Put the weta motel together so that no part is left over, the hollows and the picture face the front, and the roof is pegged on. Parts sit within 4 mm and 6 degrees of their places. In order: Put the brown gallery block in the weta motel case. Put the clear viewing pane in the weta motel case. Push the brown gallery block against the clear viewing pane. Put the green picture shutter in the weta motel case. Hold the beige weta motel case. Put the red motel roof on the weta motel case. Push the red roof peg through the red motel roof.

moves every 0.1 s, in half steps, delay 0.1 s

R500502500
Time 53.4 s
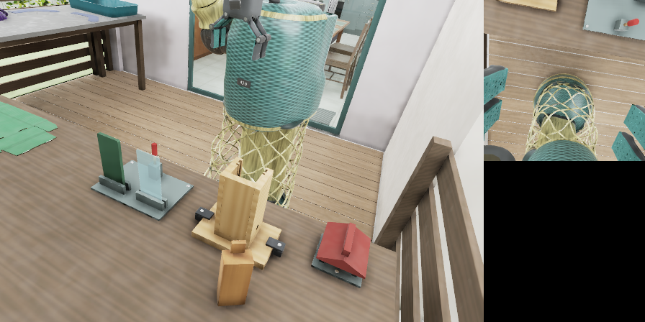C535 R505556449500600500416500554112e439465544

B501500505
B502500517
B504500534
R505504496 B505500549
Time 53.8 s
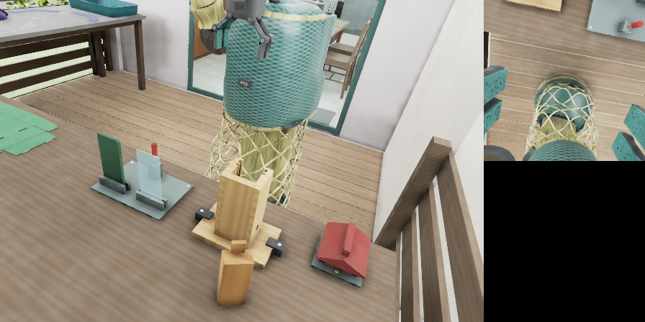C535 R510555446500600500413500549112e440465538

B507500560
R504502499 B508500566
B508501567
B507500563
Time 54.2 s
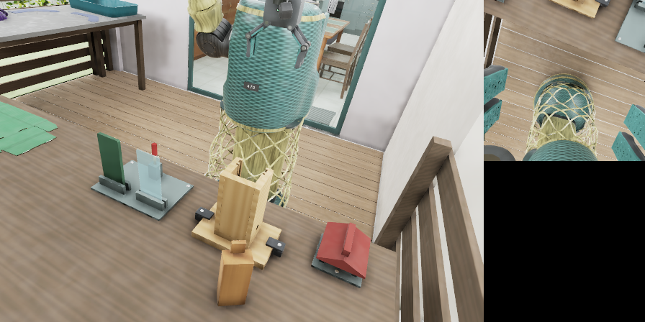C535 R535556439500600500405500532112e448465516

B506500554
B505500542
B503500526
R496502501
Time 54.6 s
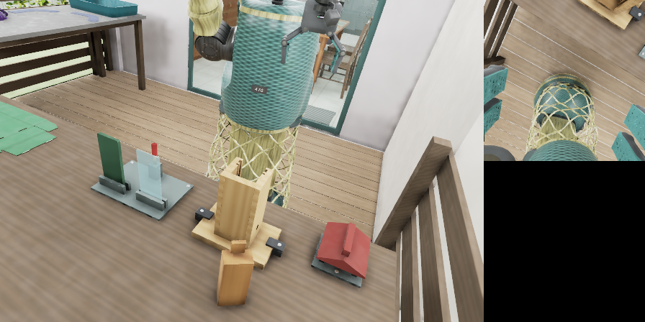C535 R552556437500600500402500519112e456465502

hold
hold
hold
hold
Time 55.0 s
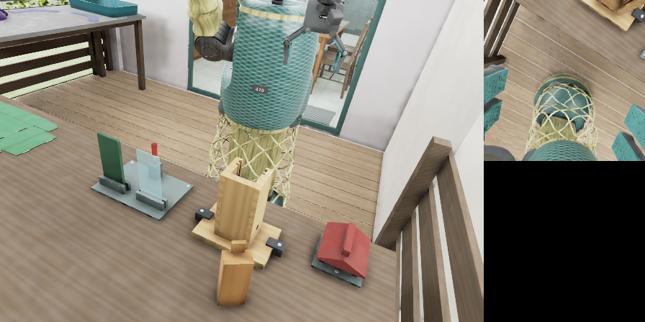C535 R551556438500600500402500519112e455465502

hold
hold
hold
hold
R496504488500504500460
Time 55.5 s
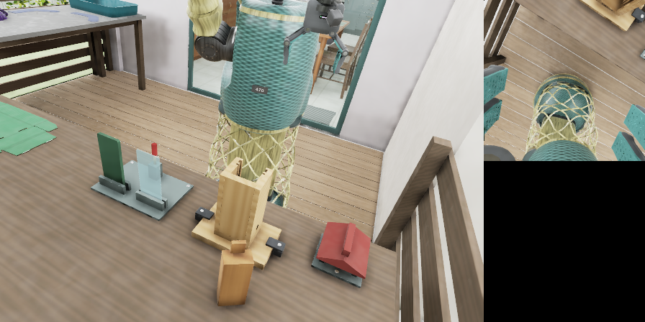C535 R551556438500600500402500519112e455465502

R488510474500510500460
R478524447500520500460
R467536422500530500460e508514471
R461542409500534500473e510520463
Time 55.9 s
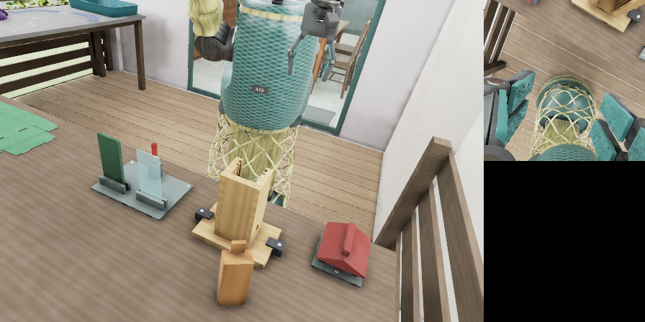C535 R547559429500600500405500530063e457467498

R459544406500536500500e514520462
R460544407498536501500e517520462
R460542407498536501500e518522461
R459542406497536500500e519524458
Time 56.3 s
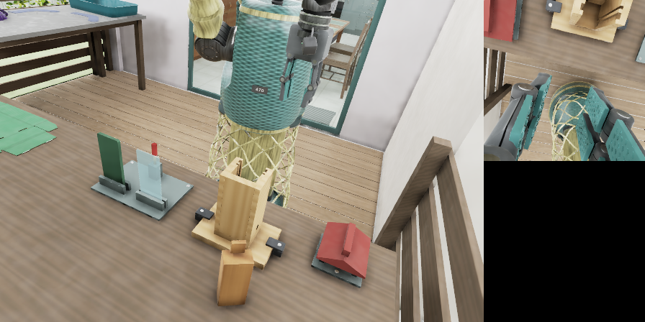C535 R539568409500600501416499554039e460473489

R458544404497536500500e519526458
R459544406498536501500e521530454
R462544406498536501500e521534452
R462544406497536500500e520538453
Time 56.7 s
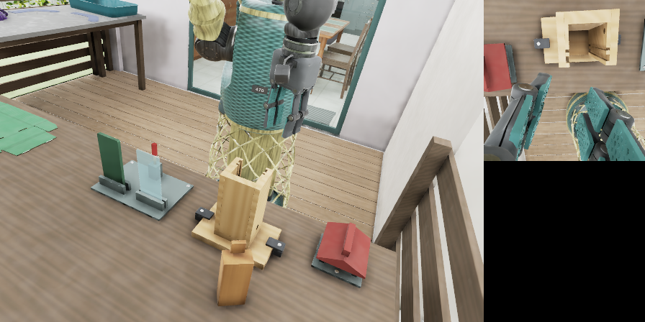C535 R530577388500600501434499575039e464480478

R459544406497536500500e521542452
R459542406498536501500e522546449
R461542404498536501500e520550447
R462544406498536501500e522554446
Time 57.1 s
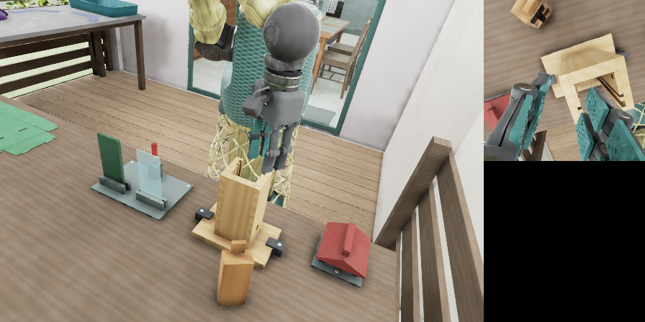C535 R521586368500600501456499590039e468491466

R460544407497536500500e522558449
R463542415497534500500e520560453
R469542428498528501500e516556458
R482538456498518501500
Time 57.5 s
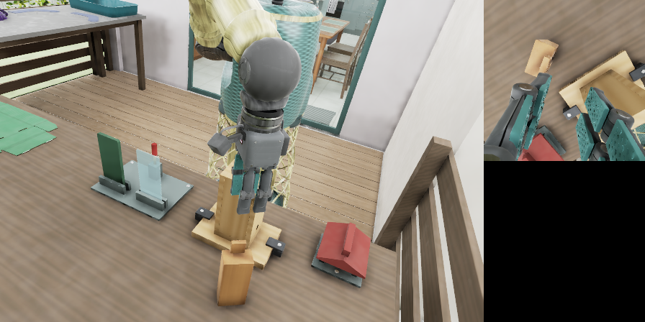C535 R513595349500600501481499598039e472505455

R493532480
R499516496
R500506500
hold
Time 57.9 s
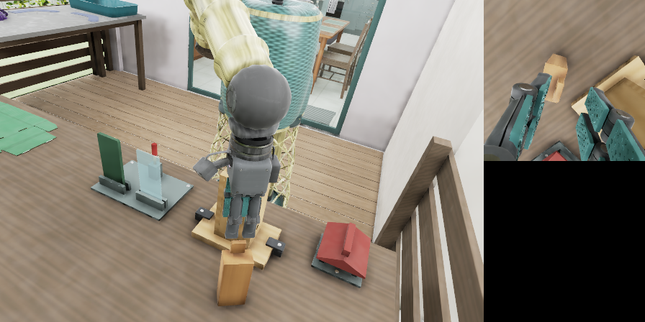C535 R511600344500600500486500599039e473508453

hold
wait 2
R504518499
R506534498500502500487
R508552497
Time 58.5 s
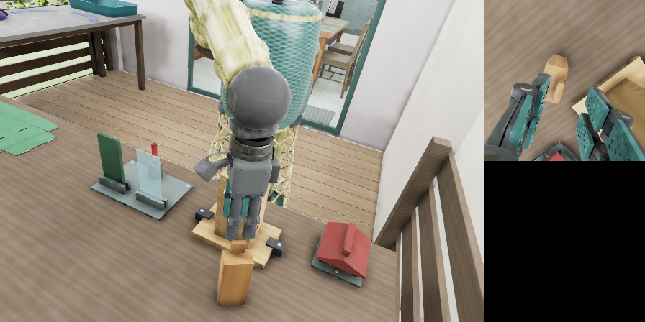C535 R512602344500600500486500599039e474509452

R508560497498500501500
R506550498
R504530499
R500512500
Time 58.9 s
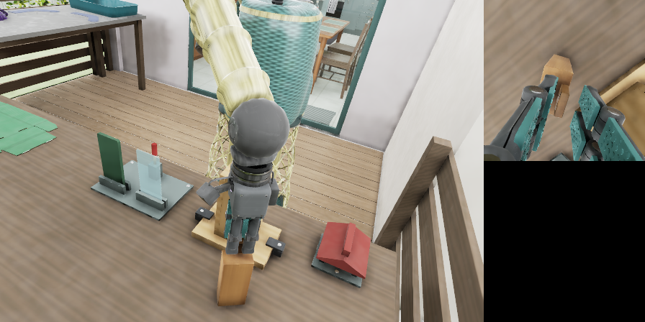C535 R513613343499600500486500599026e476513449

hold
hold
R500502500500500500473
hold
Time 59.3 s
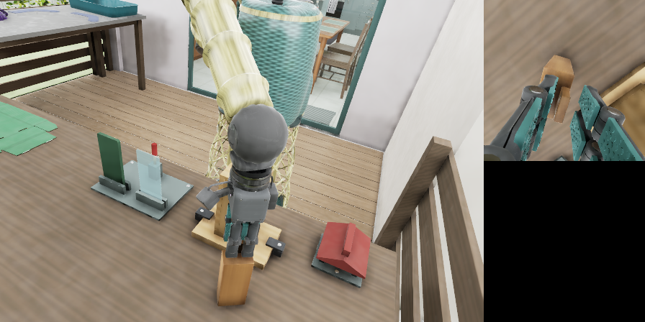C535 R513614344499600500486500599026e475513449

hold
hold
hold
hold
R501480502e493490508
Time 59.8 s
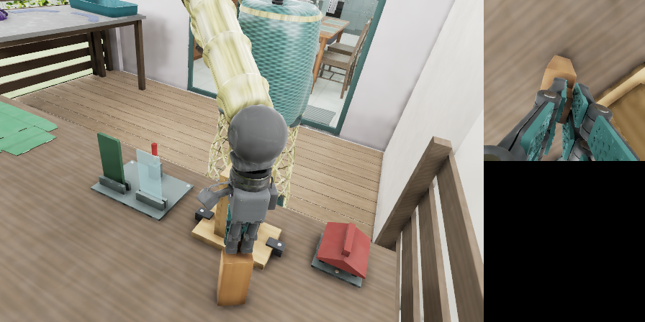C535 R513614344499600500486500599008e475513449

R501458504500502500500e491478514
R502428516499508498500e496456528
R503408528499516498500e500438540
R505398536500520500500e502430549
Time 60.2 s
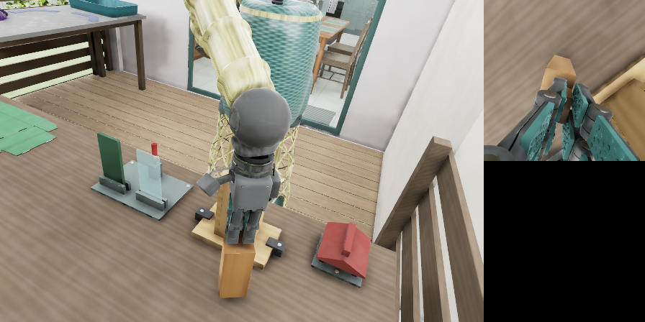C535 R513603346500600499491501600008e474505455

R504398542500522500500e503430550
R504400545500522500500e502432553
R505400544502524499500e505436554
R504400545502524499500e508440554
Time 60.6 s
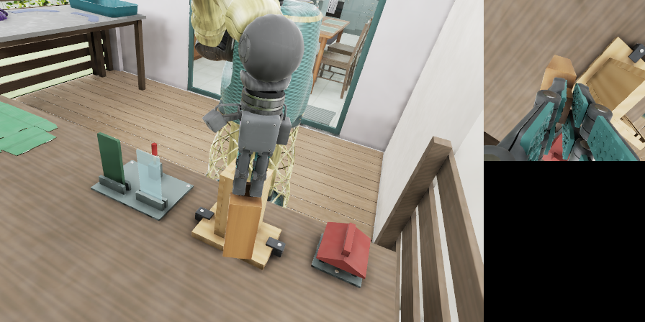C535 R514580355500600499507501600008e475490466

R505404546500524500500e508442557
R506412558501524502500e505440564
R507422572500526500500
R509442586500526500500
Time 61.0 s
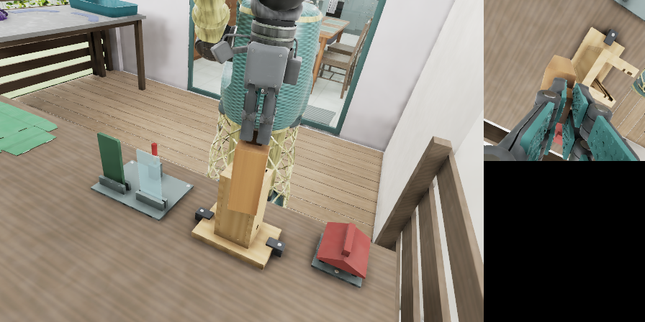C535 R515560366500600499525501597008e476476480

R510462593502522499500
R509484578503518500500e499456566
R504504555501512502500
R503520528502506499500
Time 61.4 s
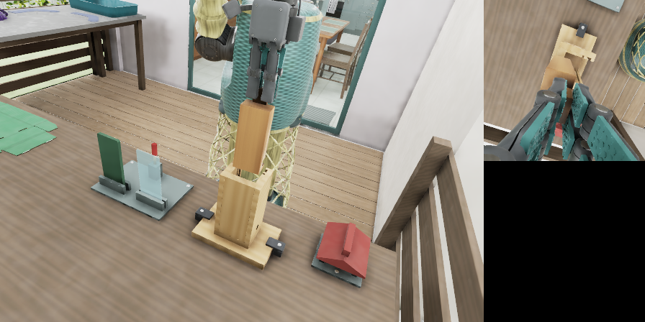C535 R517553384499600499540501592008e477466495

R503526510502504499500
R501520502
R500508500
hold
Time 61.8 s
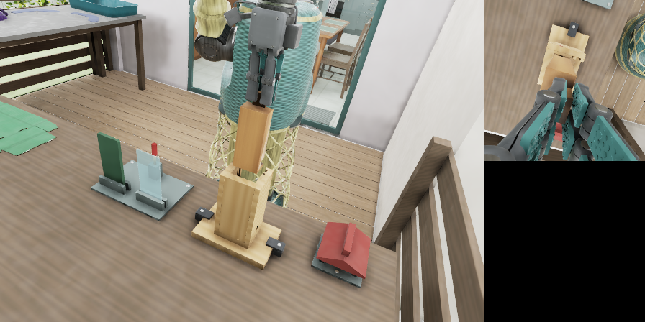C535 R517557386500600500542500591008e477466495

hold
R500506500
R500510497
R502512499
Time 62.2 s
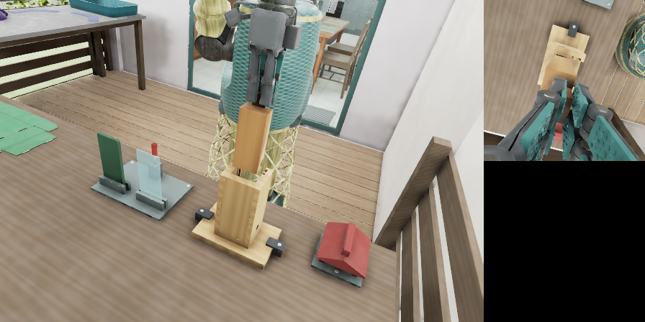C535 R517557386500600500542500591008e477466494

R500510500
R500512500
R500514500
R501518502
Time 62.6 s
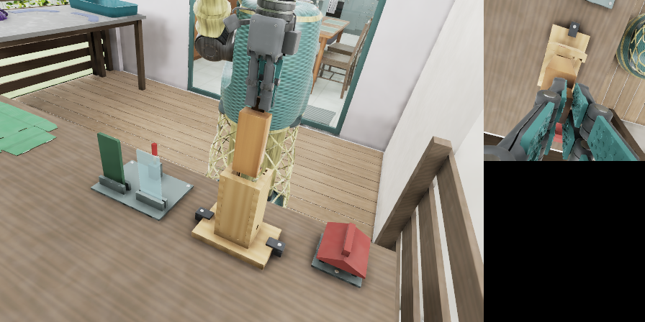C535 R517560386500600499542501591008e477467494

R501518502
hold
hold
hold
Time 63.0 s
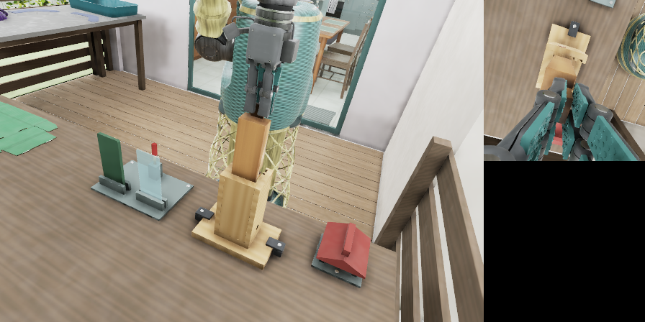C535 R517562386500600500542500591008e477467493

R502520499e494504495
R500542497
R499566496
R500578497
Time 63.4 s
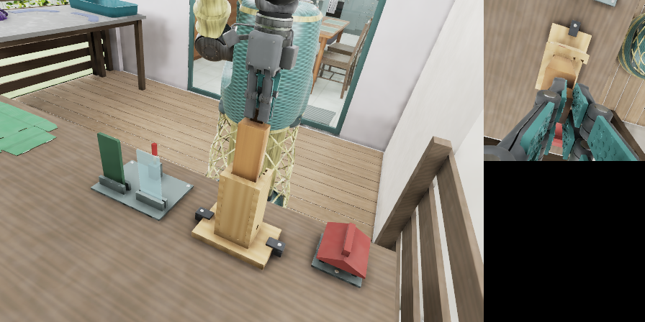C535 R517568385500600500542500591008e477469490

R502586499501500502500e503520470
R500588500
R499588498
R500586500
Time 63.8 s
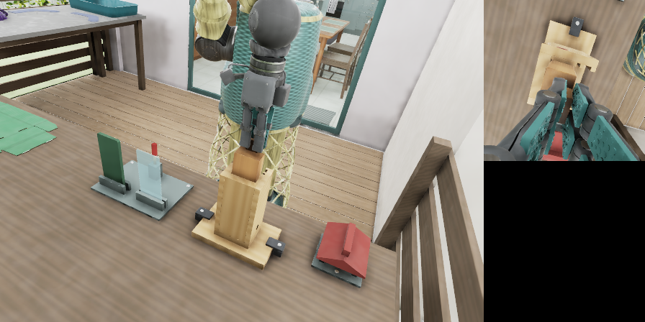C535 R517587385499600501542500591008e479474483

R500576500e500522473
R500564500
R499542498
R499524498
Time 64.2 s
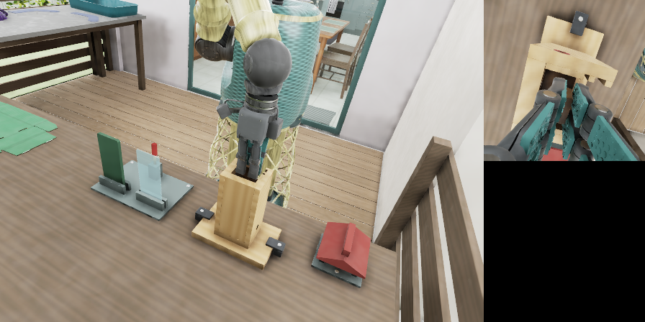C535 R517603385499600501542500591008e480479477

R500508500
hold
hold
R499502498500500500511
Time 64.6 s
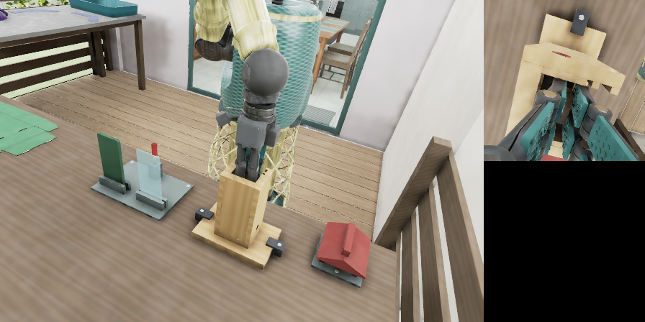C535 R517604385499600500542500591008e480479477

hold
hold
hold
R501492502
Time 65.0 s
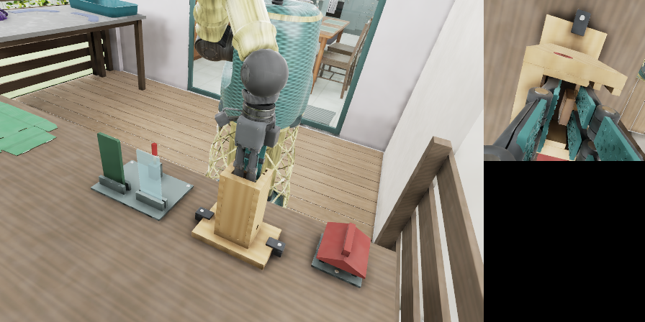C535 R517604385500600500542500591019e480479477

R501472502
R498450501
R497430502e487474532
R482438509
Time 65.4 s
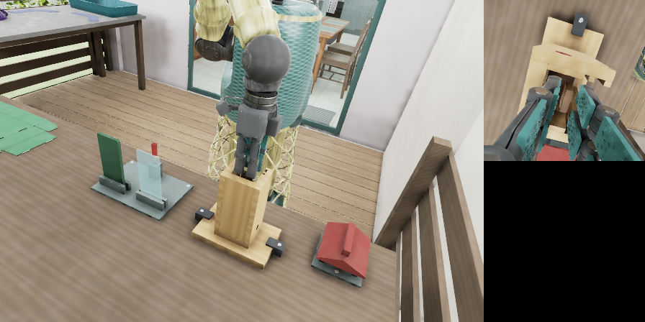C535 R516594385499600500542500591020e479476481

R456464515
R430494523502500499515
R409510529e436488528
R398516531e428492527
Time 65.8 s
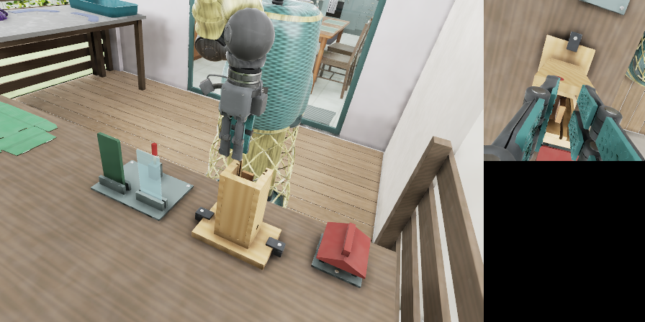C535 R502590389500600501542500591035e469472487

R397520533502500499500e430494527
R400520533e434494529
R400520533e436496531
R400518533503500500500e437498532
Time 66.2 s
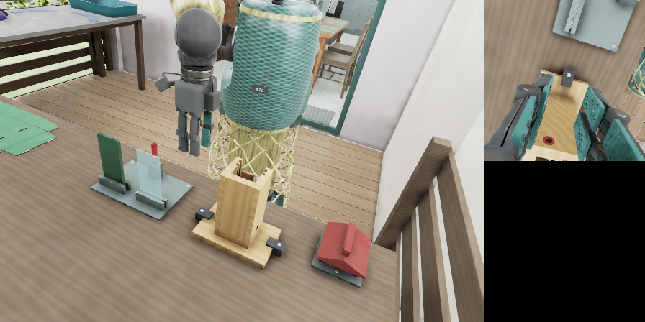C535 R480594397501600501542499591035e453471493

R398518534e438500531
R406520531e443502530
R419520526e451504524
R443524518
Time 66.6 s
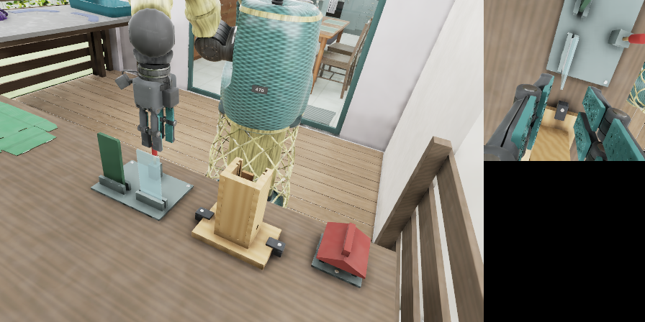C535 R459598403501600502542497591035e440472499

R470526510
R490522503
R500512500
hold
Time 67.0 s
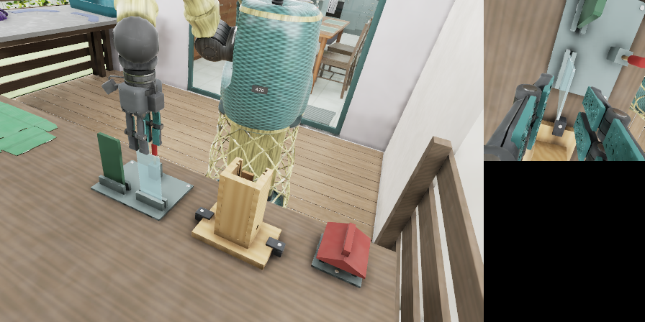C535 R455602404501600502542497591035e438473498

hold
hold
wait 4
R503518500502500499500
R504534502503500498485
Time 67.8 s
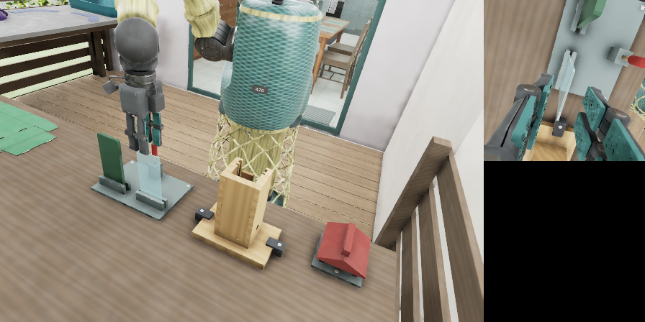C535 R455602404501600502542497591035e438474497

R501538502
R501528502
R502514503
hold
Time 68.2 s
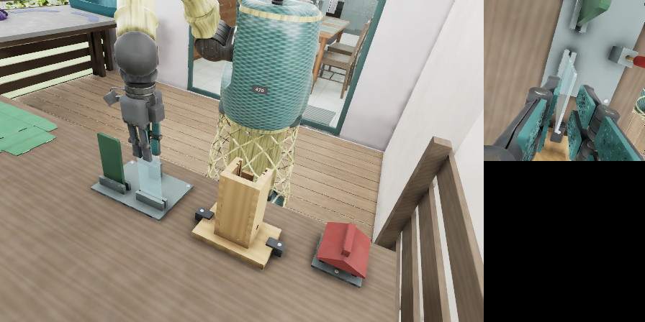C535 R456609405502600504542496591020e438476494

R500502500
R500502500500500500480
hold
hold
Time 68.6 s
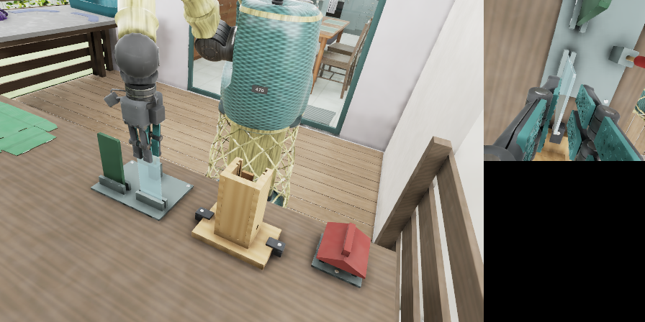C535 R456609405502600504542496591010e438476494

hold
hold
hold
R500480500e493492518
R500456500e493484530
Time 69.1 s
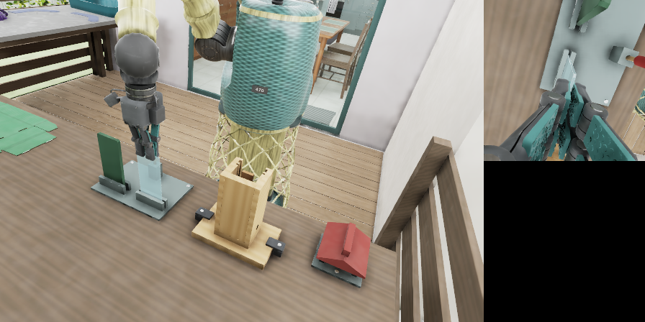C535 R456609405502600504542496591002e438475495

R503426500e500474543
R512404499e507468550
R536402491500500500500e522468539
R560412483498500501500e538472524
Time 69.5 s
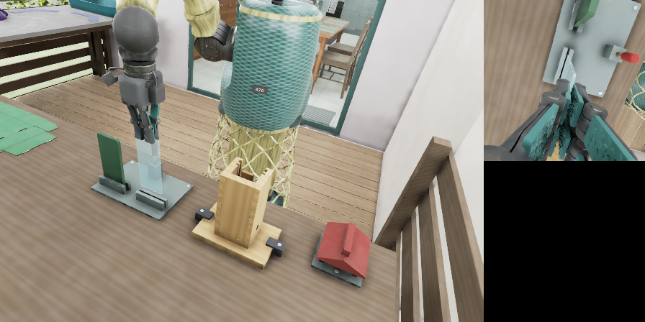C535 R457591404502600503542496591002e440470504

R574422479e547476512
R582426479e550478507
R580426477e551482504
R580426477497500500500e550484503
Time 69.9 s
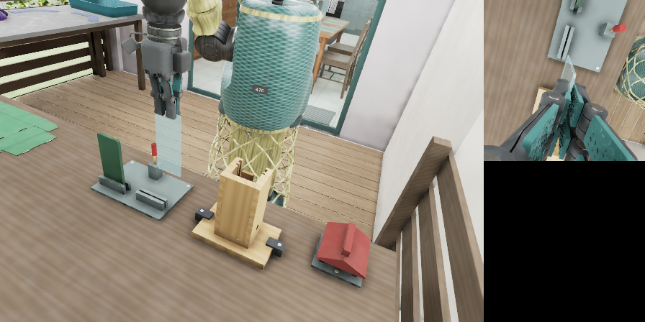C535 R473573400501600503542497591002e451465505

R582428479e550486503
R582430479e550488497
R588438477e556494491
R592448473498500501500e559498486
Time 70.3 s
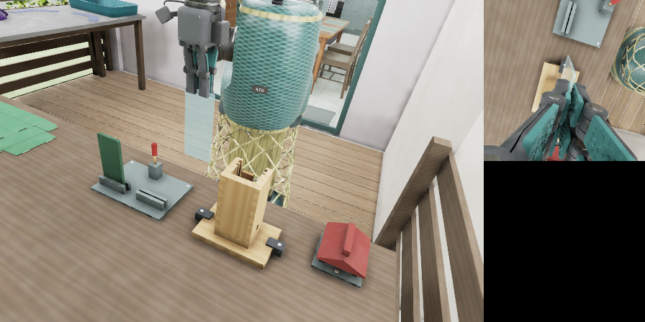C535 R491557395501600501542498591002e462463504

R600464473e562502479
R598476474e561504474
R580492477e550506477
R558506481e537508482
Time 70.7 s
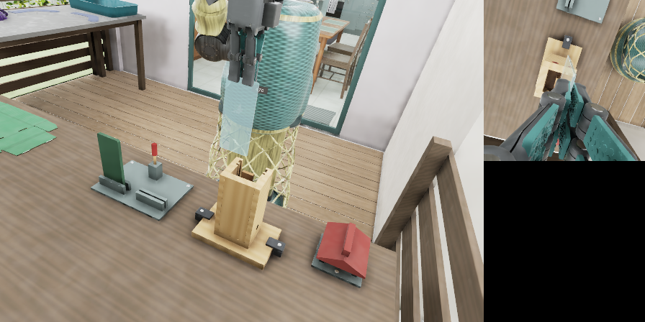C535 R512549390500600501542499591002e476464499

R533520490e519506488
R510526497e504504495
R500520500e497500500
Re497500502
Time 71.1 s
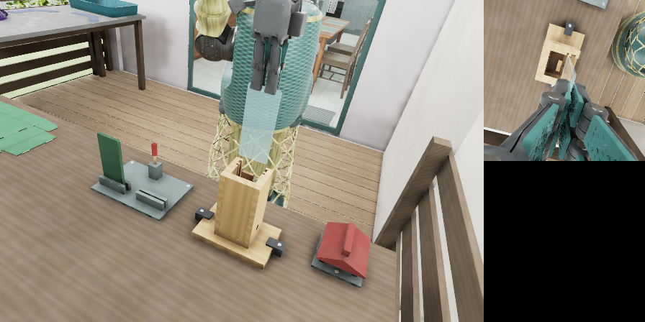C535 R518553388500600501542499591002e478465497

R500502500498500501500
hold
hold
hold
